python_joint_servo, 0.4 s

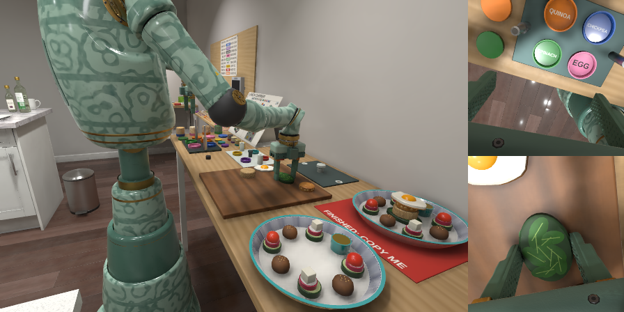R joints 33 24 -37 69 68 -102 -27, 471 -259 31, 0 1 -100, 99 -16 0, 55. L joints 31 76 -50 126 98 -98 76, 307 353 192, 0 0 -100, 0 -100 0, 110. Torso joints 525. Base. Camera -33 -863 357, 42 85 -32, 90 -44 2
right.servo_j([0.571, 0.414, -0.653, 1.197, 1.195, -1.780, -0.471])
right.gripper.move(0.055)
left.servo_j([0.541, 1.331, -0.875, 2.197, 1.717, -1.707, 1.332])
left.gripper.move(0.110)
torso.move(0.525)
base.move(0.000, 0.000, 0.000)

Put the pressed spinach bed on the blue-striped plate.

right.servo_j([0.522, 0.530, -0.561, 1.453, 1.360, -2.017, -0.033])
right.gripper.move(0.052)
left.servo_j([0.541, 1.331, -0.876, 2.199, 1.717, -1.708, 1.334])
